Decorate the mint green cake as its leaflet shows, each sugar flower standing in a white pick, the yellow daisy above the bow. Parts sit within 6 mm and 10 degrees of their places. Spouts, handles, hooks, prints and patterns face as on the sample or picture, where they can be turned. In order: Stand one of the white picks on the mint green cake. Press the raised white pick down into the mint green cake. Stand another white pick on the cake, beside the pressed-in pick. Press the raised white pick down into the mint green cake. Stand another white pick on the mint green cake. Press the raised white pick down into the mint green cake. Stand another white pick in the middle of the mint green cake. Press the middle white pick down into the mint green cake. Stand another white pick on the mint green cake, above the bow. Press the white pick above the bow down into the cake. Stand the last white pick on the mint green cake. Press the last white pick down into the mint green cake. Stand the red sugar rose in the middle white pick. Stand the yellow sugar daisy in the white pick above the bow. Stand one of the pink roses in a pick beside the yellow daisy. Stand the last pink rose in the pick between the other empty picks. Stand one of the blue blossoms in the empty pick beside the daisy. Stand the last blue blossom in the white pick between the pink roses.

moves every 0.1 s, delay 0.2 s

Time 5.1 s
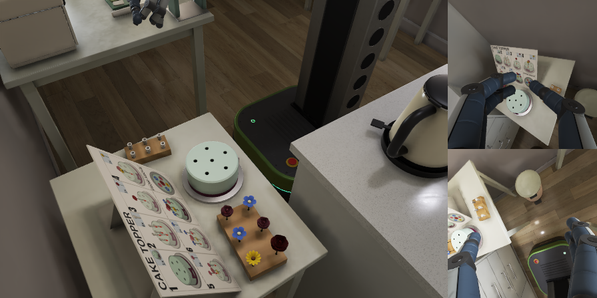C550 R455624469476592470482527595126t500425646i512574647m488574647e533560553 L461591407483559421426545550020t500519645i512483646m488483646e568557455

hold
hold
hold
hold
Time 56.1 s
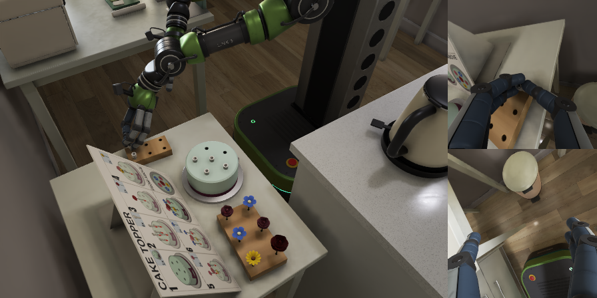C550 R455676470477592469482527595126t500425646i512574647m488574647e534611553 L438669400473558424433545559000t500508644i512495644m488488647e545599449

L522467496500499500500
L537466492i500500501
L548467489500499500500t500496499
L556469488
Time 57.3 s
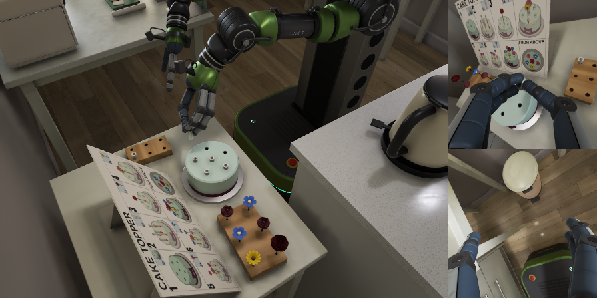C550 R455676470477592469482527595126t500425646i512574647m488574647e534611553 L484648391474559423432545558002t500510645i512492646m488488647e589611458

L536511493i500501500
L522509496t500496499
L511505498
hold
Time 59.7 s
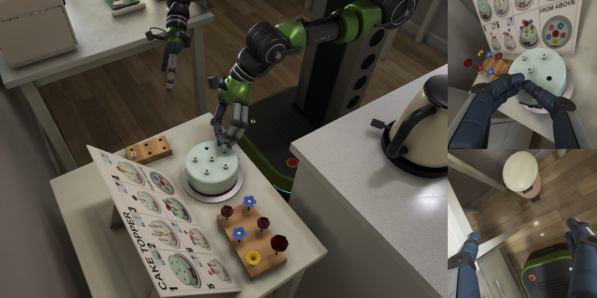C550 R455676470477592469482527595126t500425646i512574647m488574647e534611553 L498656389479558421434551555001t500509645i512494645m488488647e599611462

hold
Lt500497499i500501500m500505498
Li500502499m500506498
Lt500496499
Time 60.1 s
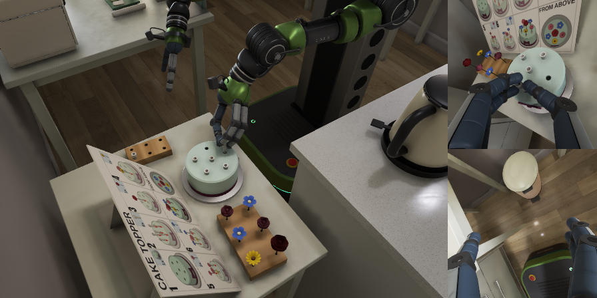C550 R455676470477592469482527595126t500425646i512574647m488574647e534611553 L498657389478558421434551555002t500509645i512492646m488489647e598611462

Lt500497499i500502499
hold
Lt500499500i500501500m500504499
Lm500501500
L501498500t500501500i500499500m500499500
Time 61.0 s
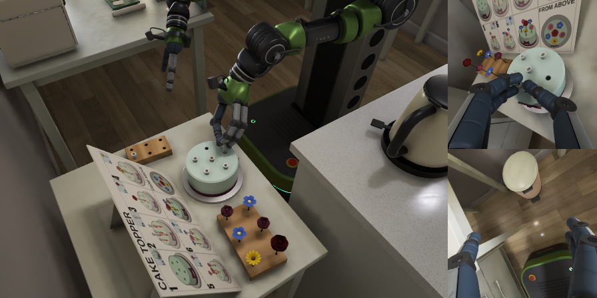C550 R455676470477592469482527595126t500425646i512574647m488574647e534611553 L498656389479558421434551555004t500510645i512491645m488487647e599611462

L510482491i500493501
L513491488
L511500490
L507506494
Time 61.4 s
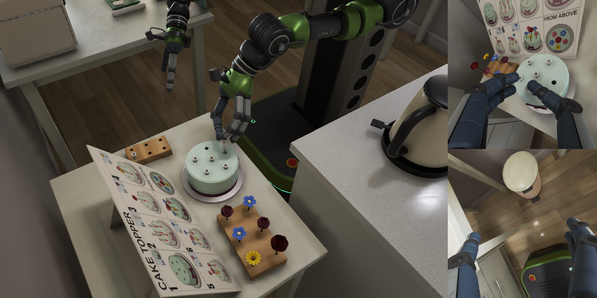C550 R455676470477592469482527595126t500425646i512574647m488574647e534611553 L500649387478558421434550555017t500518645i512484646m488483647e599611463

L504510498
L502511500
L502511501
L502512501
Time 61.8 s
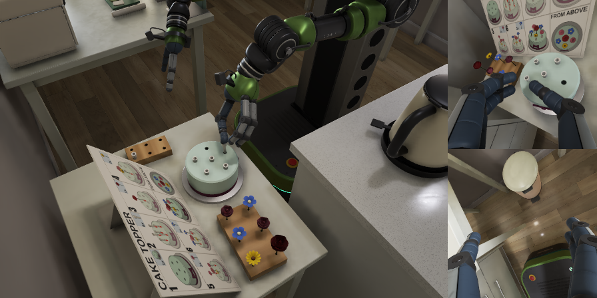C550 R455676470477592469482527595126t500425646i512574647m488574647e534611553 L502651385478558421434550555018t500518645i512483646m488482647e600611464

Lt500504502
L501506501t500505502
Lt500506502
hold
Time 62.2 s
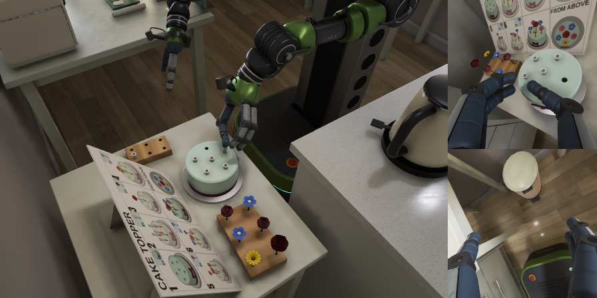C550 R455676470477592469482527595126t500425646i512574647m488574647e533611553 L502654385478557421433550555016t500516645i512483646m488482647e600611464

Lt500506502
hold
hold
Lt500505501
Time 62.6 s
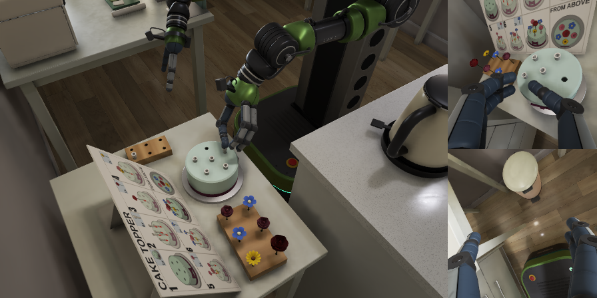C550 R455676470477592469482527595126t500425646i512574647m488574647e534611553 L502654385478557421433550555018t500518645i512483646m488482647e600611464

Lt500505501
L501504501
L501508501
L501512501t500505501
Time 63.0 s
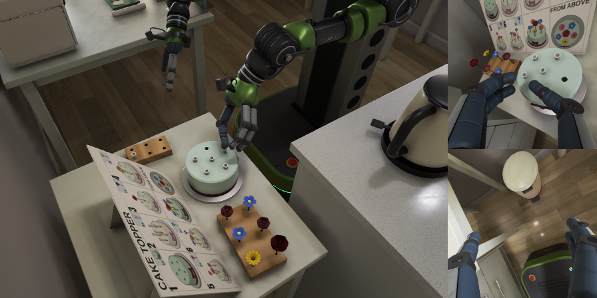C550 R455676470477592469482527595126t500425646i512574647m488574647e533611553 L502654385478557421433550555019t500519646i512483646m488482647e600611464

L501514501
L501512501
hold
hold
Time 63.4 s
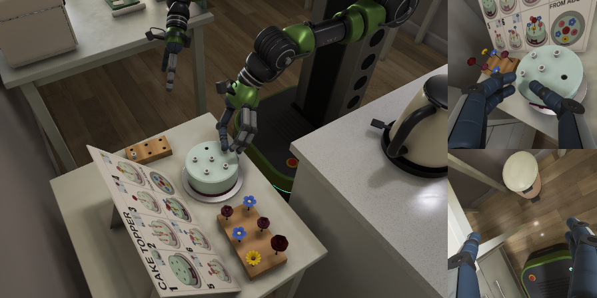C550 R455676470477592469482527595126t500425646i512574647m488574647e533611553 L502657385478557421433550555019t500518645i512483646m488482647e600611464

hold
Lt500508502
L502501500t500509503
L502496500
L502491500t500510503
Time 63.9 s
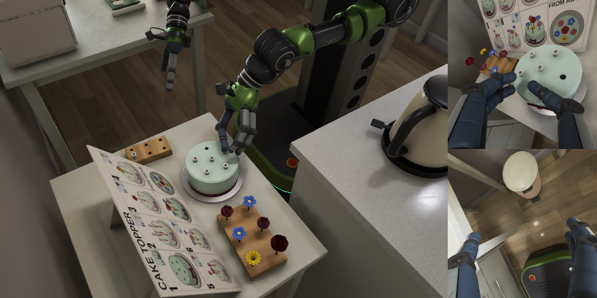C550 R455676471477592469482527595126t500425646i512574647m488574647e533611553 L502657385478557421433550555017t500517644i512483646m488482647e600611464

L500487501
L489487503500502500500
L476489505500504501500t500497499
L460496507501505501500t500494498
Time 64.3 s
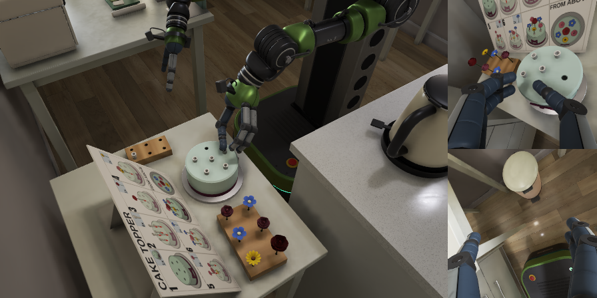C550 R455676470477592469482527595126t500425646i512574647m488574647e534611553 L502654385478558421434550555027t500526647i512483646m488482647e600611464

L448502509501506502500t500493498
L440507510501507502500
L437509511501507502500
L436509511501507501500
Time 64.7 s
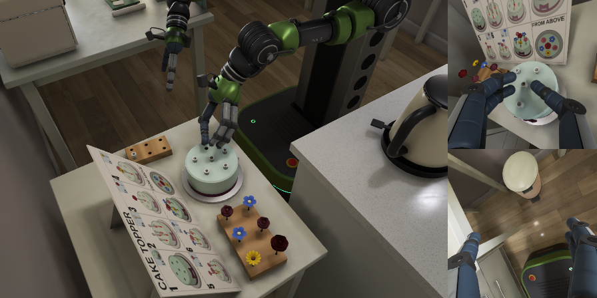C550 R455676470477592469482527595126t500425646i512574647m488574647e534611553 L486654388472558423437549560020t500520645i512483646m488482647e590611458

L436510511501507501500
L438510511502508501500
L440510511502508502500
L443510510502507502500
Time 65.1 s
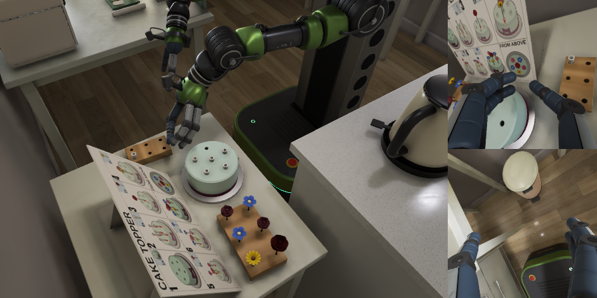C550 R455676470476592469482527595126t500425646i512574647m488574647e534611553 L464658391466558426441548565020t500519645i512483646m488482647e574610452

L448511509501506502500
L459511508501505501500
L471510506501504501500
L484506504
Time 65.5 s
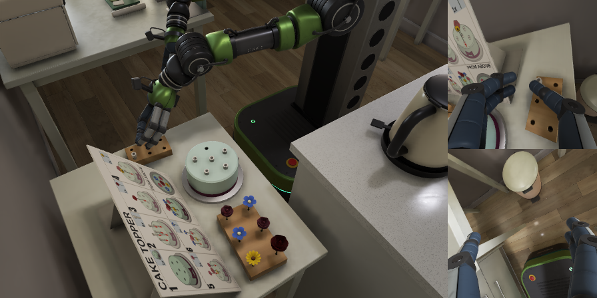C550 R455676470477592469482527595126t500425646i512574647m488574647e534611553 L446662393460559430445546570020t500519645i512483646m488482647e559605448

hold
hold
hold
hold
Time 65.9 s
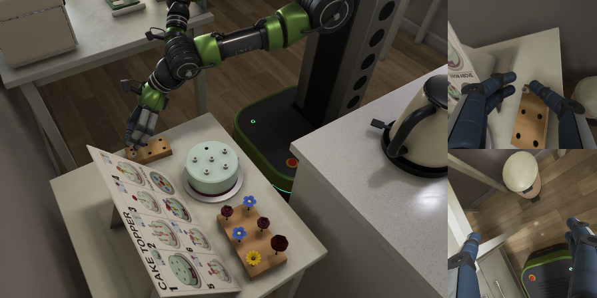C550 R455676470477592469482527595126t500425646i512574647m488574647e534611553 L442664394458559431446545571020t500519645i512483646m488482647e555604447

L501505497500501500500
L501510495
L501515494
L501516495
L501515497
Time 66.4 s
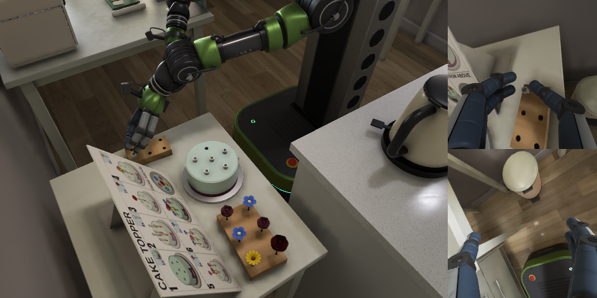C550 R455676470477592469482527595126t500425646i512574647m488574647e534611553 L442666393457559431447545572020t500519645i512483646m488482647e554603446

L501513499
L501508500
hold
hold
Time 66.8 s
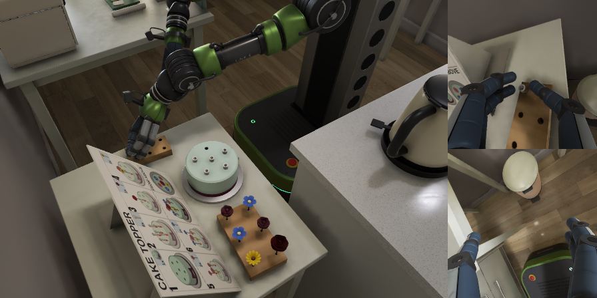C550 R455676470477592469482527595126t500425646i512574647m488574647e534611553 L442671392457559431447545572019t500519645i512483646m488482647e552602445

hold
Lt500497500i500504500m500505499
Lt500496500m500506499
Li500505500m500505500
Lt500496500i500505500m500504500
Lt500496500i500505500m500504500
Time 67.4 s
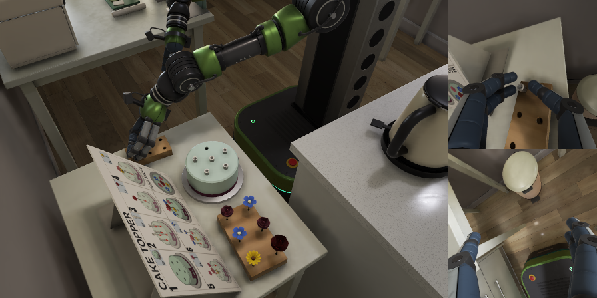C550 R455676470477592469482527595126t500425646i512574647m488574647e534611553 L442672392457559431447545572013t500516645i512485646m488486646e552602445

Lt500496500m500503500
Lt500498499i500502499m500502499
Lt500495498i500503498m500505498
Lt500492496i500506497m500508497
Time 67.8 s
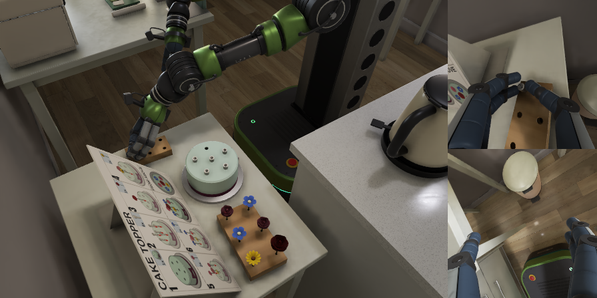C550 R455676470477592469482527595126t500425646i512574647m488574647e534611553 L442672392457559431447545572006t500512645i512490646m488489647e552602445

Lt500493497i500505498m500507497
L501498500m500508497
L501494500
L501488500m500509497
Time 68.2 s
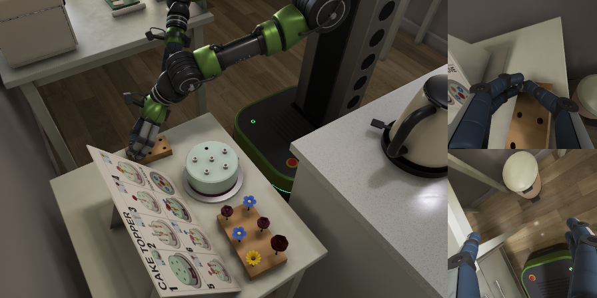C550 R455676470477592469482527595126t500425646i512574647m488574647e534611553 L442671392457559431447545572001t500510644i512495644m488489646e552602445

L501479500
L502472500
L511467500500498500500
L523465499500496500500
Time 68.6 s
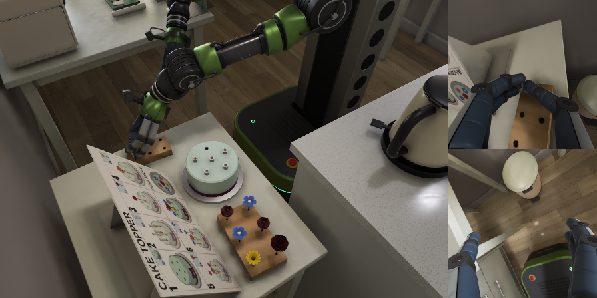C550 R455676470477592469482527595126t500425646i512574647m488574647e534611553 L442667392457559431447545572000t500510644i512496644m488489647e554603446

L536464499500495500500
L545464498500495500500
L552468498500494500500
L556474498500494500500
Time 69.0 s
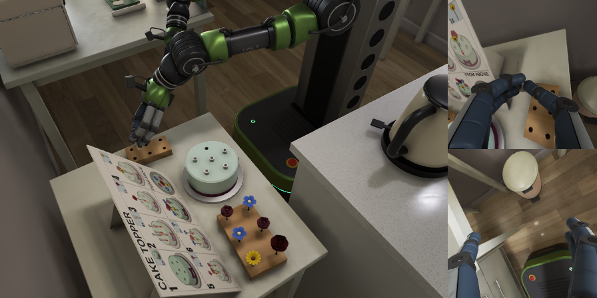C550 R455676470477592469482527595126t500425646i512574647m488574647e534611553 L450656392460559430444545570000t500510644i512496644m488489647e565607449

L559484498499494500500
L561493497499494500500
L558501498499494500500
L553507498500494500500
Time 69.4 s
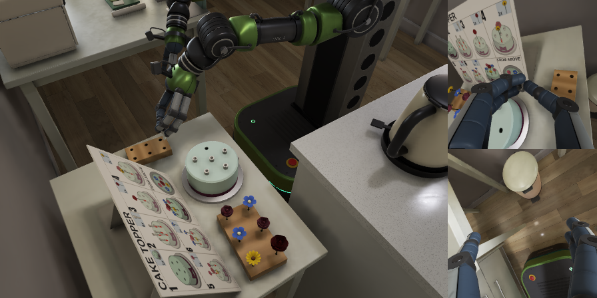C550 R455676470477592469482527595126t500425646i512574647m488574647e534611553 L468648391464559428440545566000t500510644i512496644m488489647e581611454

L540510498500495500500
L528511499
L515508499
Lt500495499m500510496
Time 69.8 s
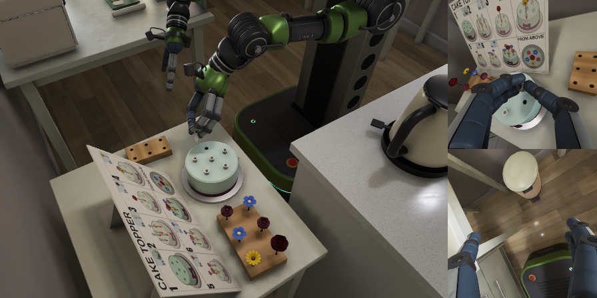C550 R455675470477592469482527595126t500425646i512574647m488574647e534611553 L485650391469559426436545563000t500510644i512496644m488489647e592611459

hold
hold
L501500501
hold
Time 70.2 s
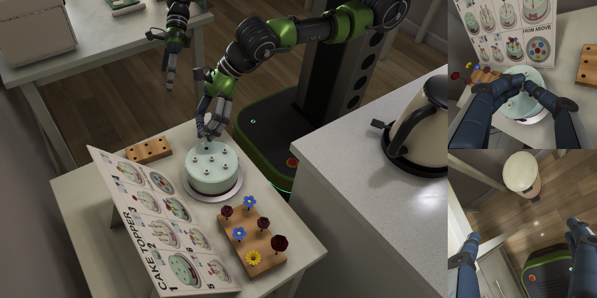C550 R455676470477592469482527595126t500425646i512574647m488574647e534611553 L487652391469559425436545562000t500510645i512496644m488490646e593611460

hold
L500505502499500497500
L500510502498500495500
L499511502t500495498
L500509501499500497500
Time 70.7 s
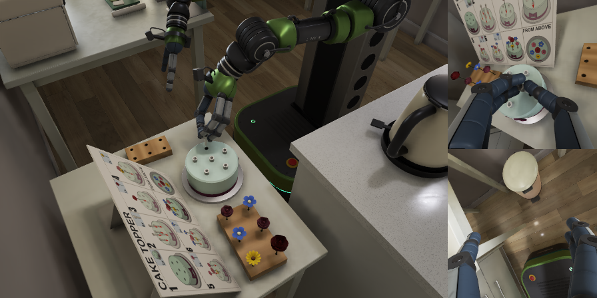C550 R455676470477592469482527595126t500425646i512574647m488574647e534611553 L487653391470559425436546562000t500510645i512496644m488490646e593611459

L500506501
hold
L501502501
hold
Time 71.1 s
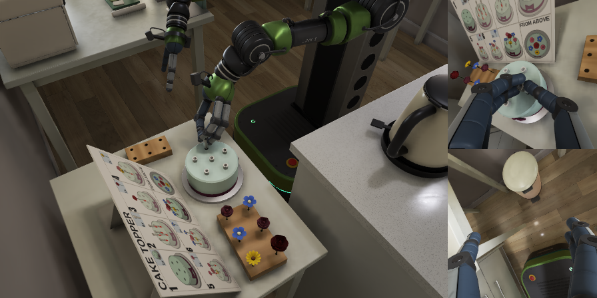C550 R455676470477592469482527595126t500425646i512574647m488574647e534611553 L487656391472559424438549561000t500510645i512496644m488490646e592611459

hold
L501500500t500498499m500505498
L501498500t500501500m500501500
L501493500t500502500i500498500m500499500
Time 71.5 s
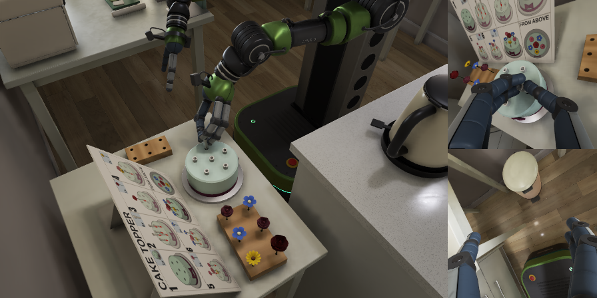C550 R455676470477592469482527595126t500425646i512574647m488574647e534611553 L487656391473559424438549561000t500510645i512496644m488489647e592611459

L501487500t500503500i500497500m500497500
L503481498t500503500i500495501m500496500
L506478497t500506500i500492501m500494500
L510483493i500491502
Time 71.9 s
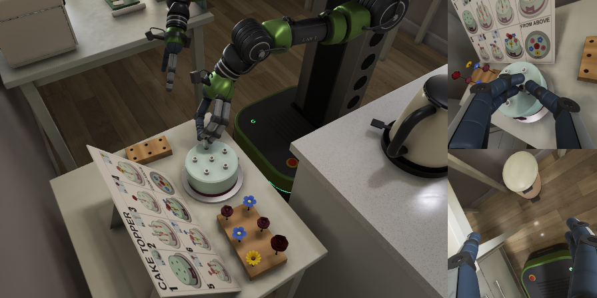C550 R455676470477592469482527595126t500425646i512574647m488574647e534611553 L487653391473560424438549561006t500513645i512494644m488487647e592611459

L513491491i500492502
L511500492i500494502
L507506495t500501501i500496501
L503509498
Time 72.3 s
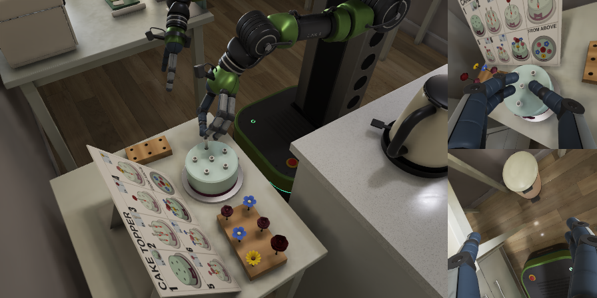C550 R455676470477592469482527595126t500425646i512574647m488574647e534611553 L491649389472560425438549561018t500518645i512485646m488482647e593611460

L502511500
L501511500t500501500
L502512500
L501509500t500504501
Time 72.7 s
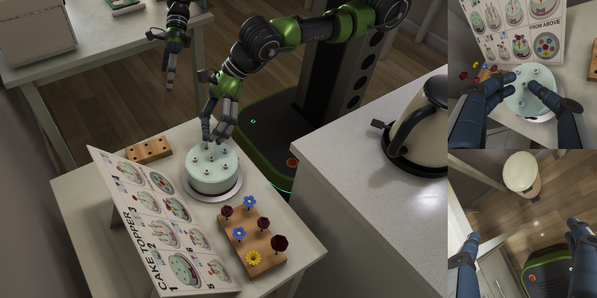C550 R455676470477592469482527595126t500425646i512574647m488574647e534611553 L491652388472559424438549561017t500516645i512482646m488482647e594611460

Lt500505501
Lt500506502
L501502501t500506502
Lt500506502
